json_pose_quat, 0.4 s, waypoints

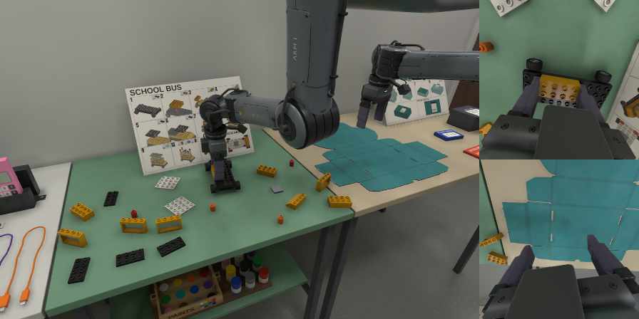R 171 -290 949, 0 0 -100, 0 -100 0, 94. L 379 199 831, 0 0 -100, 92 -39 1, 62. Base. Camera -282 600 1332, 69 -51 -51, -60 -80 0
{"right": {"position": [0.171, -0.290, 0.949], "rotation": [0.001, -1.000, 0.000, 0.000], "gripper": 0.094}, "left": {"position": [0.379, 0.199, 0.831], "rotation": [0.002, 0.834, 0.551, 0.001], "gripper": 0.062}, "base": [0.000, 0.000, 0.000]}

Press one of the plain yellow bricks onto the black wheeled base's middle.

{"right": {"position": [0.170, -0.291, 0.949]}, "left": {"position": [0.374, 0.201, 0.829], "rotation": [0.001, 0.835, 0.551, 0.000], "gripper": 0.053}}
